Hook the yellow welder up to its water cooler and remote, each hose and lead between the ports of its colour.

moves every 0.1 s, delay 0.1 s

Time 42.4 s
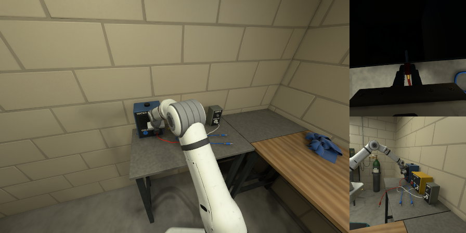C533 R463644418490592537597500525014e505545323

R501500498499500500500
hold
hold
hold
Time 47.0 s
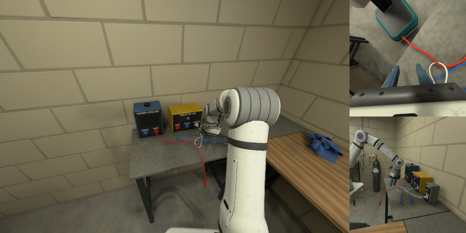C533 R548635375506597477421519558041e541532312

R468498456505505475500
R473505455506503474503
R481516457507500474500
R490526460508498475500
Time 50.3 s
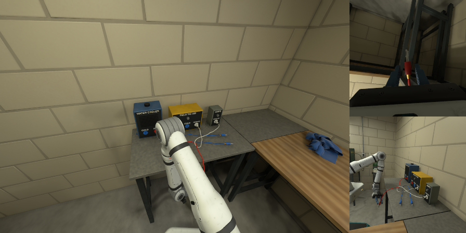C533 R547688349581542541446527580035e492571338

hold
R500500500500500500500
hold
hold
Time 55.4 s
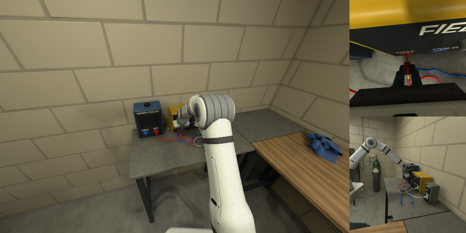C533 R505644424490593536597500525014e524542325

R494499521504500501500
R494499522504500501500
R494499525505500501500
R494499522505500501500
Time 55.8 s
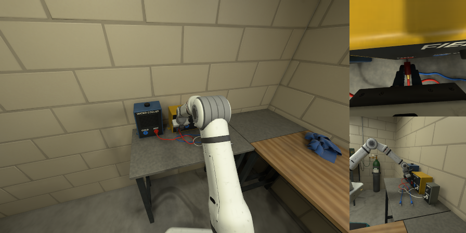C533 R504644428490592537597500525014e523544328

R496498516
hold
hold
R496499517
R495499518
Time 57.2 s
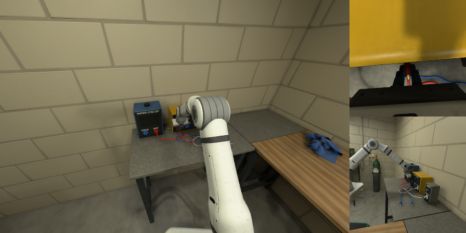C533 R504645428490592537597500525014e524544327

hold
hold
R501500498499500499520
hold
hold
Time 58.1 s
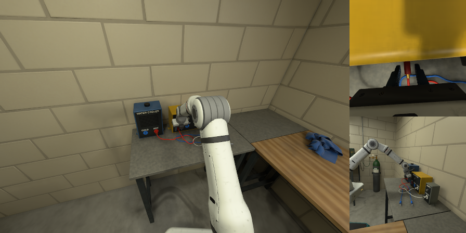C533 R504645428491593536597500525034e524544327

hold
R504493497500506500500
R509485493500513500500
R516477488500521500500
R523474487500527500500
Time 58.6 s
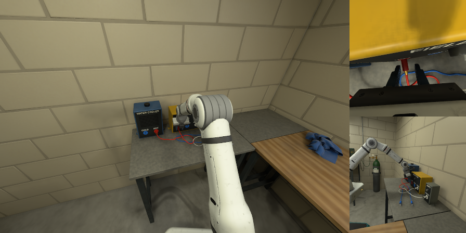C533 R507641426496593537599500512034e524542325

R532478489500530500500
R541485493500531500500
R550494497500531500500
R557500500500531500500
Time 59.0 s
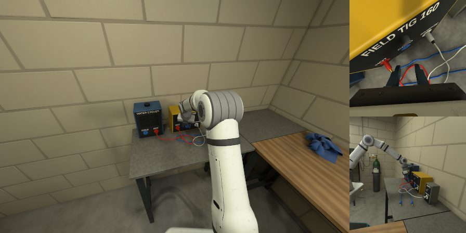C533 R524632422514593535593500464034e528536319

R559502500500531500500
R559502500500531500500
R559503500500531500500
R559503500500530500500
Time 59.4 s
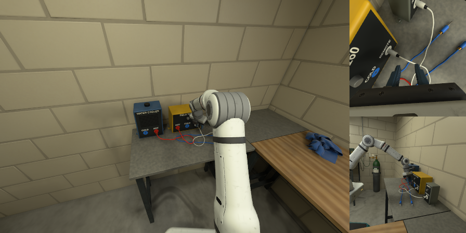C533 R546633422526593527572500430034e533538322

R557505499500530500500
R555507499500531500500
R553510499500531500500
R550512499500529500500
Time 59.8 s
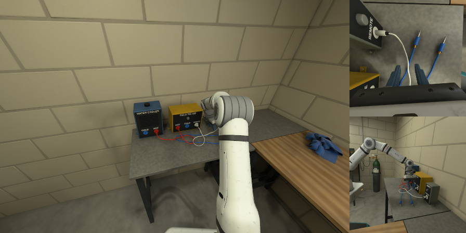C533 R571636422534593512534500406034e541544328

R539511499500524499500
R527509499500517499500
R514505499500509500500
R505501500500503500500
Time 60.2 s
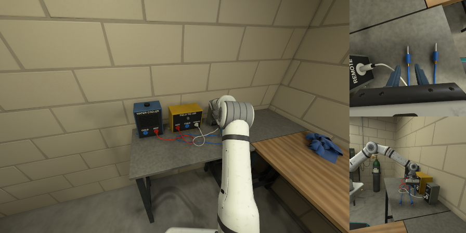C533 R586641421536593501502500400034e549552335

R500499500
hold
R500501500
R503506500
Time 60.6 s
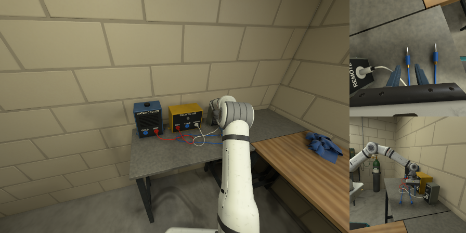C533 R586640422537593500501500400034e549552336

R506512500
R510519500500501500500
R511523500
R508523500
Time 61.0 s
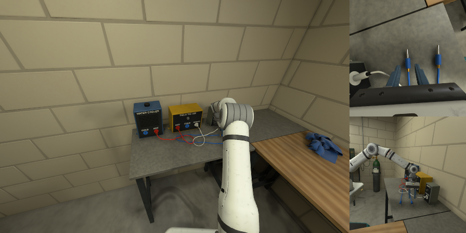C533 R590648422537593500501500400034e551556338

R503519500
R501512500
R500508500
R500504500
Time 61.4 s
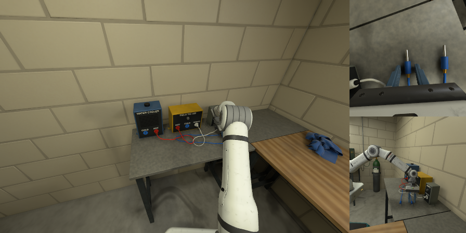C533 R591654422537593500501500400034e552558339

hold
R500502500500500500466
hold
hold
hold
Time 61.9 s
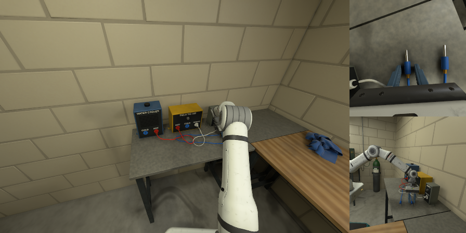C533 R591654422537593500500500400028e552558340

hold
hold
hold
hold
R499492501500492500500
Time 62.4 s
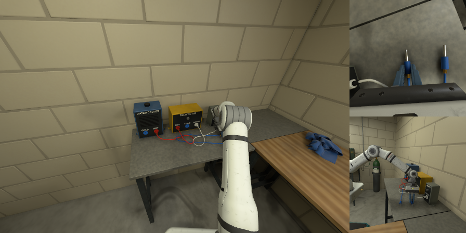C533 R591654422537593500500500400014e552558340

R497481502500481500500
R495466501500470500500
R493456501500463500500
R491455502500459500500
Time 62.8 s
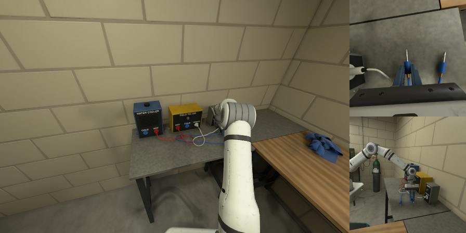C533 R589644422535593512533500405014e551548331

R489459502500458500500
R485465501500458500500
R481471499500458500500
R475479498499458500500
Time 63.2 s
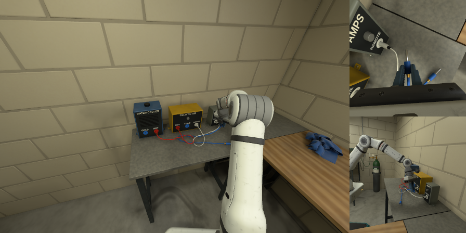C533 R583628423522593530581500441014e550538320

R469485497499458500500
R456491494500461500500
R444496491500466500500
R438503490500474500500
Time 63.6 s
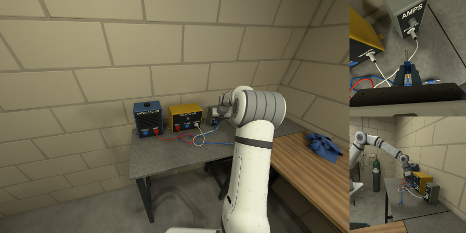C533 R571623421504593537599500489014e548534315

R437511491499482500500
R441519495499487501500
R446526499500490501500
R454534504500494501500
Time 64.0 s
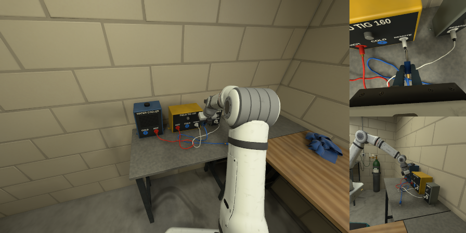C533 R542628418492593536598500521014e539533314

R462536508500497500500
R472532509
R482524507
R491512503
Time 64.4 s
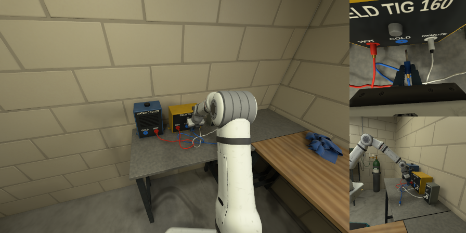C533 R528641421491593535597500525014e535537320

hold
hold
hold
hold
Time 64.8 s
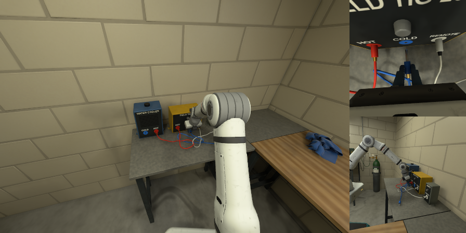C533 R526644422491593535597500525014e534539322

hold
R499500505
R498501510500499500500
R497501512
R497500510
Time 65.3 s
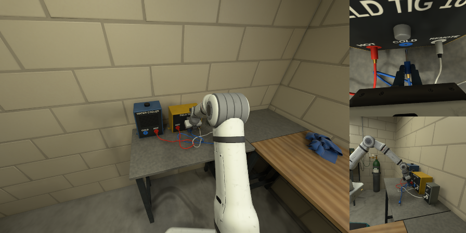C533 R526644424491593535597500526014e534540324

R497499510500500500500
R497500511
R496501517501500500500
R495502518502500501500
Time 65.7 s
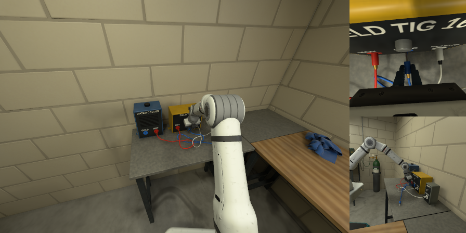C533 R524644428491593535597500526014e533542327

R495500518503500501500
R494500522504500501500
R493501523505500501500
R494501522506500501500
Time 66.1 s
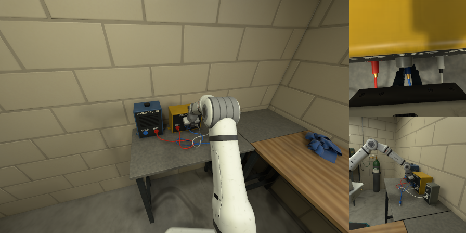C533 R523644433491593535597500526015e532546331

R494501519
hold
hold
hold
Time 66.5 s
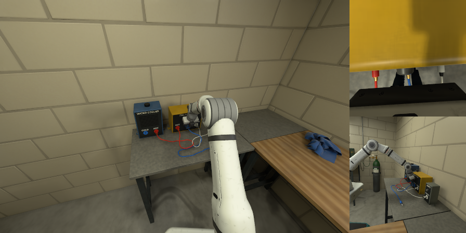C533 R523644435491593535597500526014e532547333

R494500519
R494500520
R494500521
R494500521507500502500
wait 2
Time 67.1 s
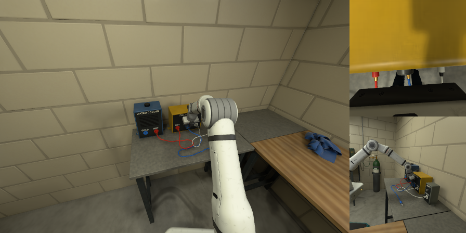C533 R523644435491593535597500526014e532547333

R496500514505500501500
R498500507503500500500
R499500502501500500500
R500500499500500500500
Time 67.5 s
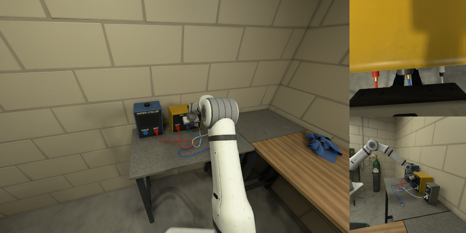C533 R523644434491593535597500526014e532546331

R500500498
hold
hold
R500500498499500500520
hold
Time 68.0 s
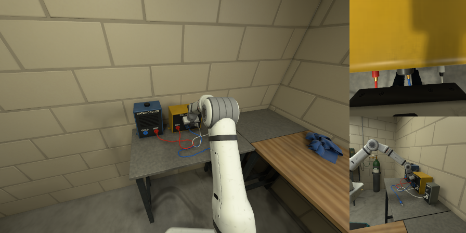C533 R523644433491593535597500526014e532546330

hold
hold
hold
hold
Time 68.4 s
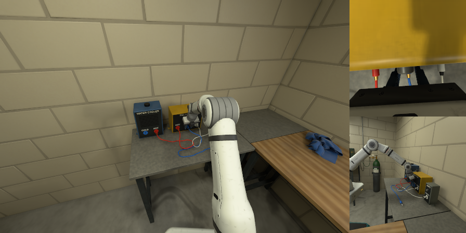C533 R523644433491594534597500526034e532546330

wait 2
R504492495501506500500
R510484489501514500500
R517477482500522500500
R524476478500528500500
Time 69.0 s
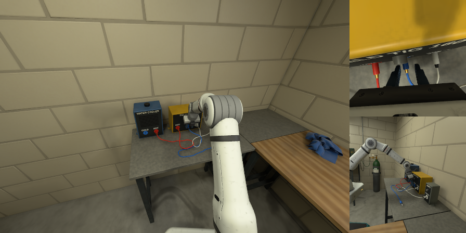C533 R527638429497593536600500507034e533541325

R532481478500531500500
R538488478500532500500
R544496479500532500500
R547501479500531500500
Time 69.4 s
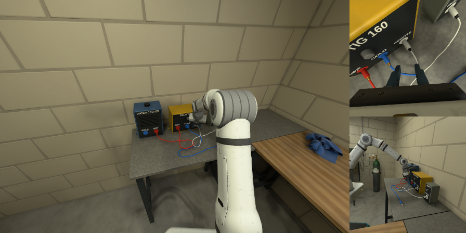C533 R540633421512593534595500468034e534536318

R549503478500531500500
R548503478500532499500
R548505478500532499500
R548507478500532500500
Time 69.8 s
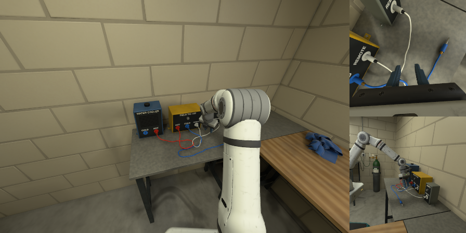C533 R563634410528593524566500425034e540534315

R548510478500532500500
R546512478500530499500
R537512482500525499500
R527510487500518500500
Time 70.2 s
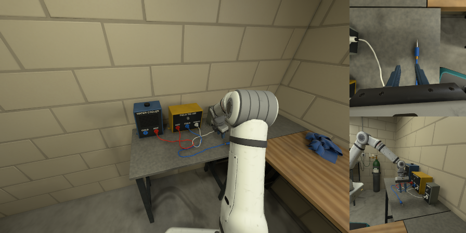C533 R582639401535593511529500404034e546535317

R514506493500510500500
hold
hold
hold
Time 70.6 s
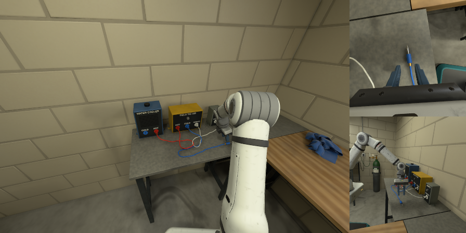C533 R586641400536593507520500402034e548536318

R504505500500499500500
R508512500500497500500
R513519500500496500500
R514523500500496500500
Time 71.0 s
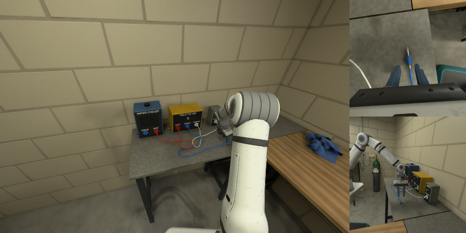C533 R589645400536593509523500403034e550538320

R510523500500497500500
R505519500
R501513500
R500508500
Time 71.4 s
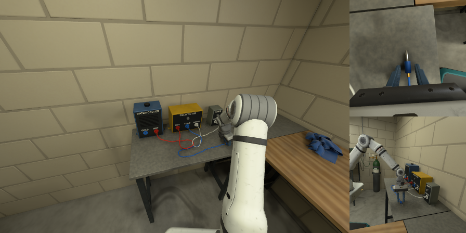C533 R592653400536593509526500403034e552540323

R499504500
hold
hold
R500502500500500500466
hold
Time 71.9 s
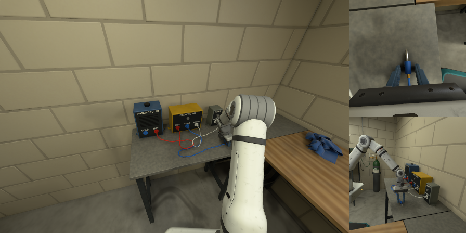C533 R592654400536593509526500403034e552541324

hold
hold
hold
hold
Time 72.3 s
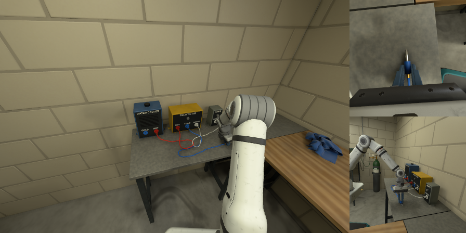C533 R592654400536593509526500403014e552541324

hold
hold
R498490501500491500500
R496476502500481500500
R493459502500470500500
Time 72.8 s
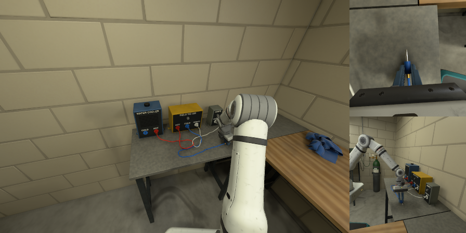C533 R591652400535593512534499406014e552540322

R491449502500463500500
R487450502500459500500
R484456501500457500500
R478467501500457500500
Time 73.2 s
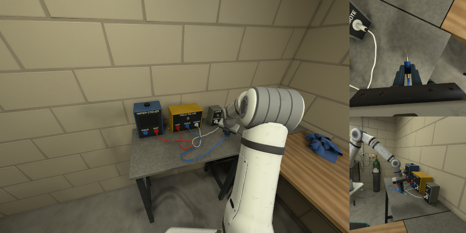C533 R585629401521593531583500444014e549529305

R471476500499458500500
R459484499499461500500
R447489498500466500500
R438495497500478500500
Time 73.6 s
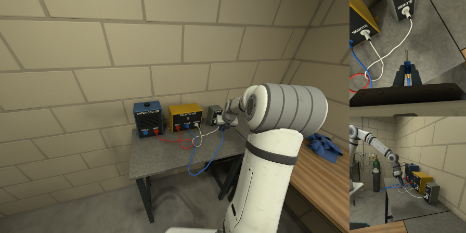C533 R569622401502593537600500496014e546525298

R435499496500489500500
R435502496500494500500
R435503495500495501500
R435503496500496501500
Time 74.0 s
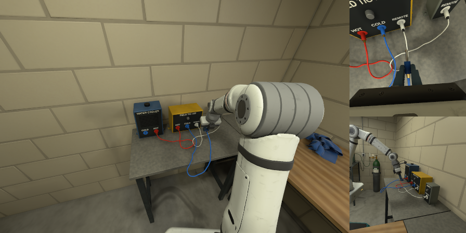C533 R541622399497593537600499509014e538523295

R435503496500496501500
R435503496500496500500
R435503496500496500500
R434503496500496501500
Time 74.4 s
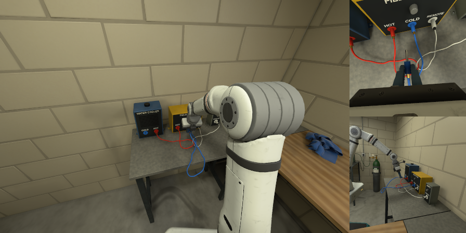C533 R513623397496593537599499514014e530524295

R435503496500496501500
R435502496500496501500
R435503496499496500500
R435504497499496500500
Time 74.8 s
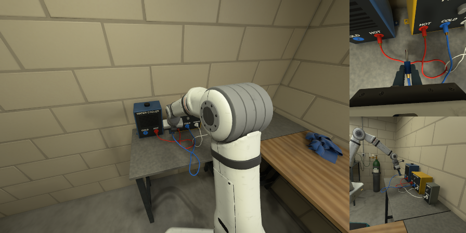C533 R489624396493593537598500519014e523525297

R436506498500496501500
R440512501500497501500
R445521504500498501500
R453531509
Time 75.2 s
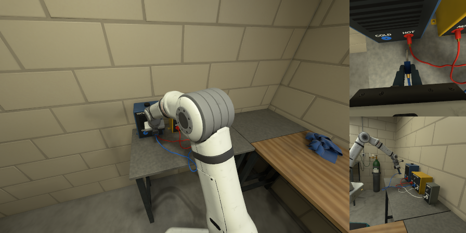C533 R460630396492593535597500524014e508532305

R462535512501499500500
R474531512
R483523509
R492512504500500501500
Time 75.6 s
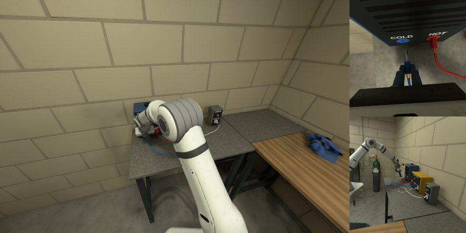C533 R447643400492593536597499525014e499541313

R497504501
hold
hold
hold
R499499505500499500500
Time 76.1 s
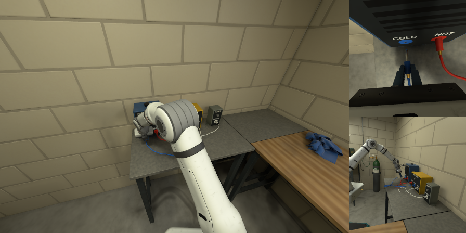C533 R446644400491593536597500525014e498542314

R498499510499499500500
R498500511
R498499510
R497499510
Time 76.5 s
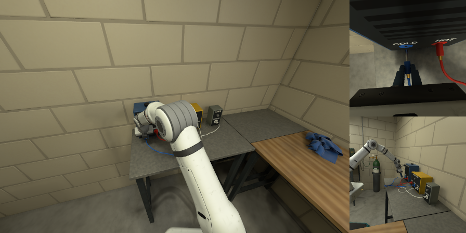C533 R445644404491593535597500526014e497544317

R497499512
R496500516502500500500
R495502518503500500500
R495501517502500501500
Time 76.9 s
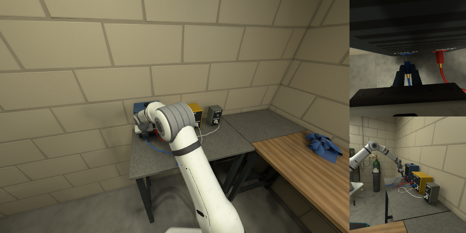C533 R444644409491593536597500526014e496546319

R495501519502500501500
R494501523504500501500
R495501520505500501500
R495501519
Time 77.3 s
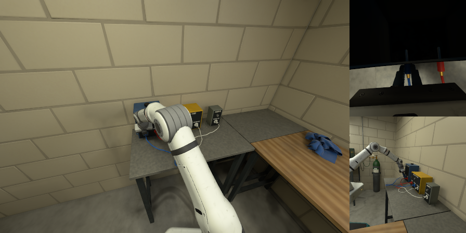C533 R443644414491593536597499526014e494550324

hold
hold
hold
R497500512503499502500
R498500506501499502500
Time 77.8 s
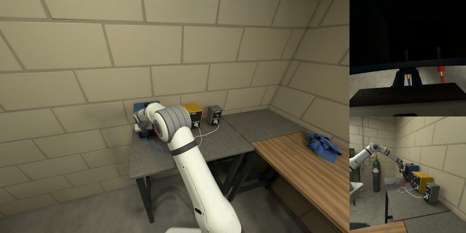C533 R443644414492593536597499526014e494550324

R499500501500500501500
R500500498499500500500
R501500497
hold
